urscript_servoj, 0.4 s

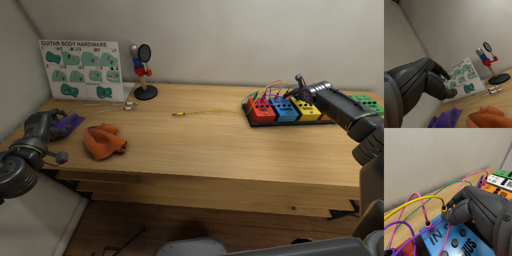R joints 67 57 -74 51 57 -31 89, 688 -543 100, 59 30 -75, 43 -90 -2, 2, tips 12 29 104, 14 49 106, 6 38 52, -9 36 47, -18 35 43. L joints 123 97 -143 134 -26 -44 113, 498 347 215, 78 -6 -63, -63 -15 -76, 15, tips 13 -20 105, 13 -59 105, 6 -37 62, -8 -34 55, -18 -33 50. Torso joints 688. Base. Head -6 49. Camera 129 -8 556, 65 -7 -76, -11 -99 0
servoj([1.1776, 0.9865, -1.3002, 0.8903, 0.9931, -0.5327, 1.5567]) # right
rq_move(250) # right
set_thumb([0.012, 0.029, 0.104]) # right
set_index([0.014, 0.049, 0.106]) # right
set_middle([0.006, 0.038, 0.052]) # right
set_ring([-0.009, 0.036, 0.047]) # right
set_little([-0.018, 0.035, 0.043]) # right
servoj([2.1463, 1.6966, -2.4963, 2.3398, -0.4526, -0.7651, 1.9756]) # left
rq_move(207) # left
set_thumb([0.013, -0.020, 0.105]) # left
set_index([0.013, -0.059, 0.105]) # left
set_middle([0.006, -0.037, 0.062]) # left
set_ring([-0.008, -0.034, 0.055]) # left
set_little([-0.018, -0.033, 0.050]) # left
set_torso([0.688])
set_base([0.000, 0.000, 0.0000])
set_head([-0.1118, 0.8549])

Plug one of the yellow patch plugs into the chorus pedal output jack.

servoj([1.1858, 0.9965, -1.2977, 0.9089, 1.0012, -0.5457, 1.5444]) # right
rq_move(221) # right
set_thumb([0.013, 0.022, 0.105]) # right
set_index([0.012, 0.056, 0.106]) # right
set_middle([0.006, 0.036, 0.059]) # right
set_ring([-0.009, 0.034, 0.055]) # right
set_little([-0.018, 0.033, 0.049]) # right
servoj([2.1463, 1.6984, -2.4950, 2.3408, -0.4513, -0.7642, 1.9734]) # left
set_index([0.012, -0.059, 0.105]) # left
set_middle([0.006, -0.037, 0.063]) # left
set_ring([-0.009, -0.034, 0.055]) # left
set_base([0.000, 0.000, -0.0001])
set_head([-0.1142, 0.8536])
